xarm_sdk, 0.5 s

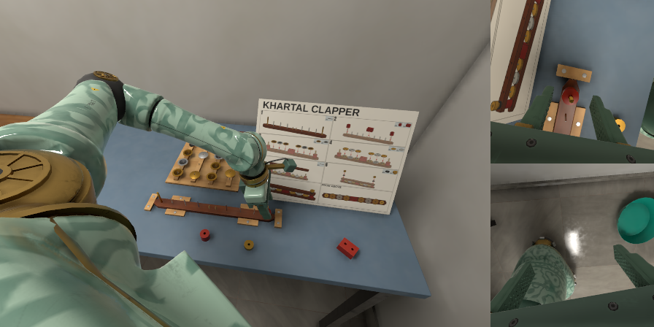R 47 -493 764, -1 0 -100, -72 -69 1, 110. L 407 243 884, 18 -24 -95, -83 -56 -1, 51. Base. Head 43 46. Camera 116 55 1401, 51 48 -72, 68 -73 0
right.set_servo_cartesian([47.2, -492.6, 764.3, 179.7, 0.5, -46.2])
right.set_gripper_position(850)
left.set_servo_cartesian([406.8, 243.1, 884.2, -179.2, -17.3, -56.0])
left.set_gripper_position(396)
base.move(0.0, 0.0, 0.0)
head.move(43.1, 45.7)

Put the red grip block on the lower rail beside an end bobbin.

right.set_servo_cartesian([47.1, -492.6, 764.3, 179.7, 0.5, -46.2])
left.set_servo_cartesian([431.4, 163.8, 900.1, -179.1, -10.8, -69.5])
head.move(43.0, 45.7)
